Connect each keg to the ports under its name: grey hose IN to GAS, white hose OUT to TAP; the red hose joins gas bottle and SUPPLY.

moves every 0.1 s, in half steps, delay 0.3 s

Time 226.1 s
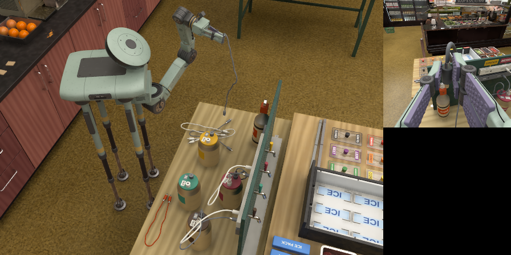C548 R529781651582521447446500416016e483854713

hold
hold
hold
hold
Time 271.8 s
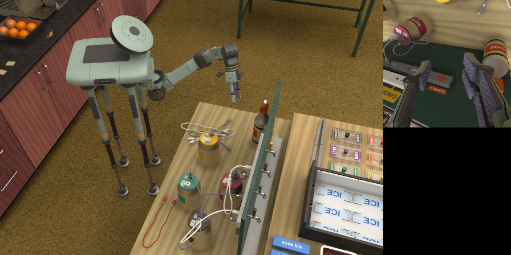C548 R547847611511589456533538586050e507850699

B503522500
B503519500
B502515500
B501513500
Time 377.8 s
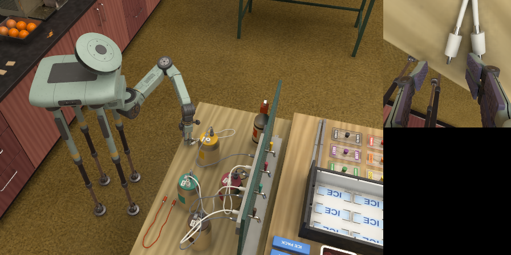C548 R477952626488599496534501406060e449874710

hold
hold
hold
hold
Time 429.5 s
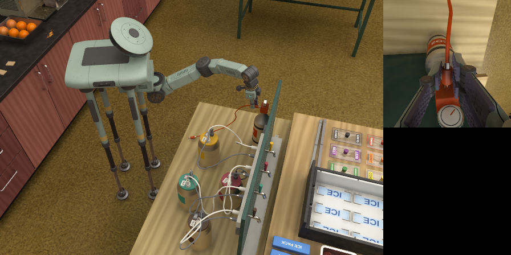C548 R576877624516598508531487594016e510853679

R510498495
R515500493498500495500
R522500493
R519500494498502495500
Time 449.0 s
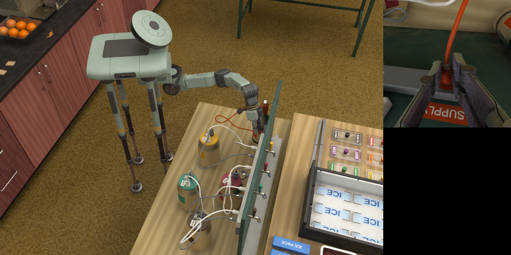C548 R576877576521595477531516594016e536862664

R505502498497500497500
R496502500498500499500
R493502502
hold
hold
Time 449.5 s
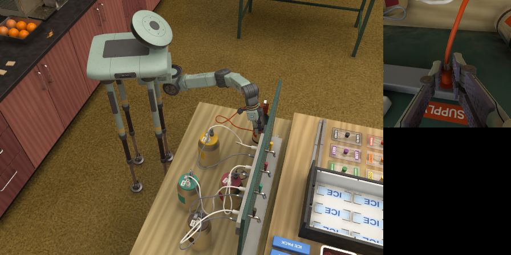C548 R576877576521595477531516594016e536862665

R497500501502500501518
R498500499500500500500
hold
R497498501
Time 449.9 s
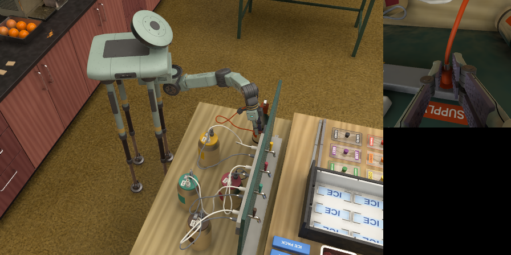C548 R576877576522595477531516594016e536862666

R495492502
R492482505
R488470508
R490472509
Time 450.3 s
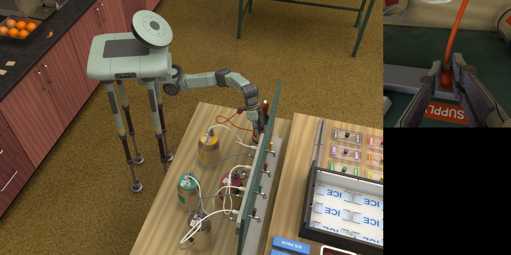C548 R576877576522595476531516594017e536862666

R493478506
R493482506
R497490503
hold
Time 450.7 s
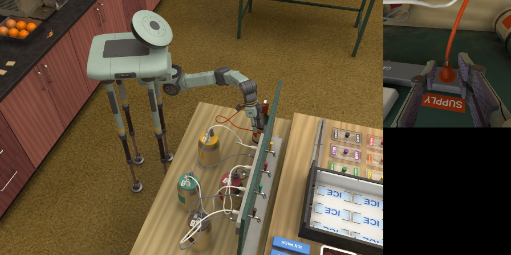C548 R573872578522595476531516594034e535859666

hold
hold
R497490503
R493476506
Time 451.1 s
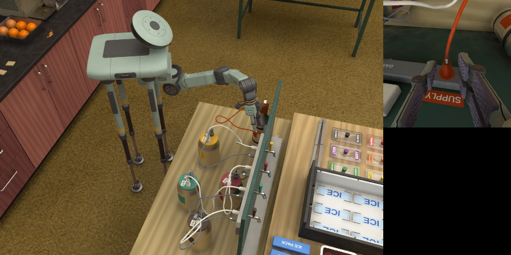C548 R573870578522595476531516594034e535858666

R480460514
R466448521498502499540e495482518
R449444534486506497540e515494557
R434450543476506495540
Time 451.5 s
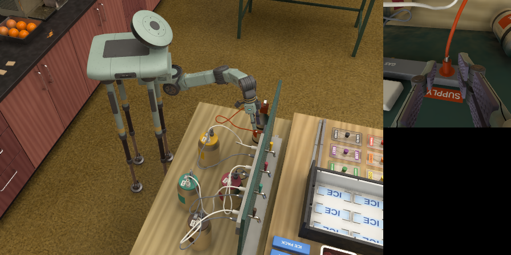C548 R571865580522595476531516594034e533856667

R423450550478502496540
R420448547487498499533
R427450539506496502500
R440456533519496505500
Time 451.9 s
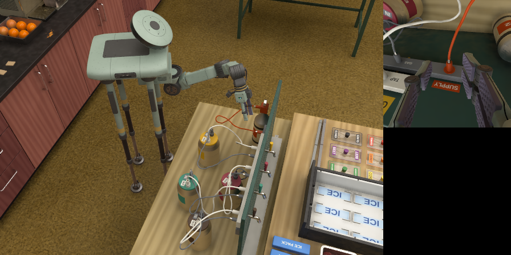C548 R557854588524590463534528590056e537854682

R453464523523498507500
R469476514519498505500
R485488507
R495496502504500501500
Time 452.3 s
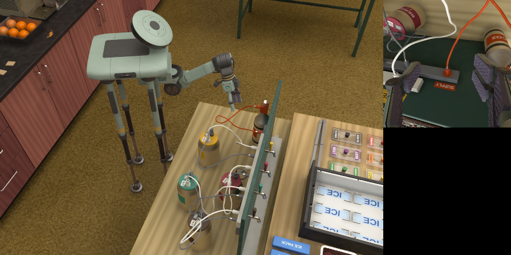C548 R544844595523593472532520593080e531846681

R502500501
hold
hold
hold
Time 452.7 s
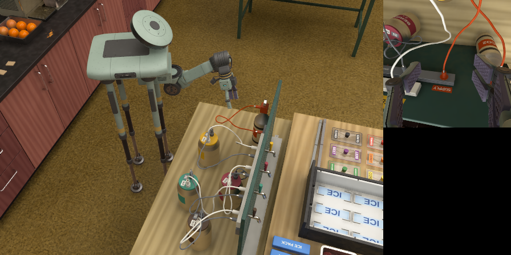C548 R542843596522595476531516594080e529844679

hold
hold
hold
hold
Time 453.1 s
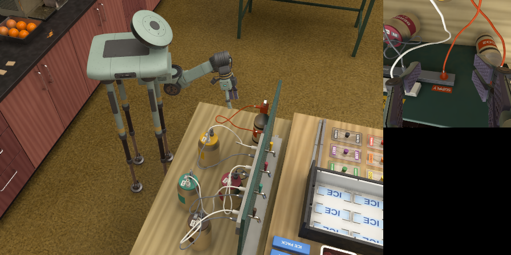C548 R542843596522595476531516594080e529844679

hold
hold
hold
hold
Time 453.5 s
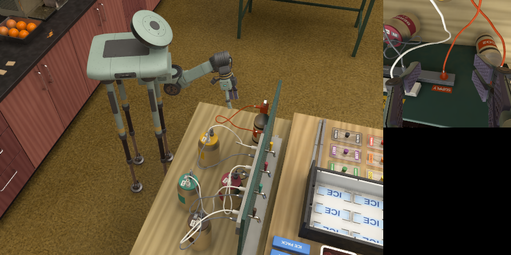C548 R542843596522595476531516594080e529844679

done
